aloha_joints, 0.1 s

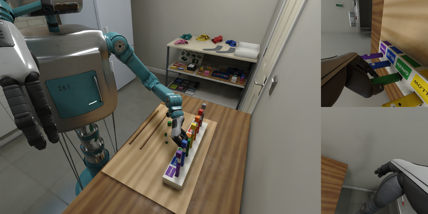R joints 105 12 -53 67 54 -107 42, 565 -100 554, 0 0 -100, 100 0 0, 96, tips 15 -12 123, 21 106 124, 4 106 125. L joints 3 36 -3 104 46 -44 -71, 508 344 121, 64 33 -69, -46 89 -1, 7, tips 16 -30 124, 16 -60 126, 7 -44 63. Torso joints 443. Base. Camera 840 -67 732, -64 47 -61, 58 82 3
[0.058, 0.624, -0.058, 1.821, 0.803, -0.775, -1.233, 0.08, 0.016, -0.030, 0.124, 0.016, -0.060, 0.126, 0.007, -0.044, 0.063, 1.841, 0.203, -0.924, 1.163, 0.949, -1.862, 0.729, 1.00, 0.015, -0.012, 0.123, 0.021, 0.106, 0.124, 0.004, 0.106, 0.125, 0.443, 0.000, 0.000, 0.000]

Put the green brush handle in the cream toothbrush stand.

[0.043, 0.621, -0.053, 1.804, 0.838, -0.726, -1.257, 0.00, 0.018, -0.047, 0.119, 0.019, -0.043, 0.119, 0.007, -0.045, 0.063, 1.841, 0.203, -0.924, 1.162, 0.949, -1.862, 0.729, 1.00, 0.015, -0.012, 0.123, 0.021, 0.106, 0.124, 0.004, 0.106, 0.125, 0.443, 0.000, 0.000, 0.000]
